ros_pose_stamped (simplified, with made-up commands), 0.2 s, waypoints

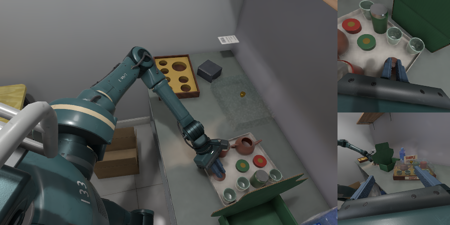R 419 -377 866, 42 90 -7, 91 -42 8, 110. L 463 288 691, 58 -39 -72, -56 -83 1, 13. Base. Camera 270 -51 1479, -2 61 -79, 100 7 2
right_pose: {position: {x: 0.4186, y: -0.3767, z: 0.8662}, orientation: {x: -0.602, y: -0.416, z: -0.589, w: 0.344}}
right_gripper: {position: 0.1100}
left_pose: {position: {x: 0.4627, y: 0.2882, z: 0.6907}, orientation: {x: 0.887, y: -0.268, z: 0.358, w: 0.111}}
left_gripper: {position: 0.0126}
base: {forward: 0.0000, left: 0.0000, turn_left: 0.000}

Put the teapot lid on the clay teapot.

left_pose: {position: {x: 0.4628, y: 0.2887, z: 0.7022}, orientation: {x: 0.888, y: -0.268, z: 0.357, w: 0.111}}
left_gripper: {position: 0.0084}
base: {forward: 0.0000, left: 0.0001, turn_left: 0.000}
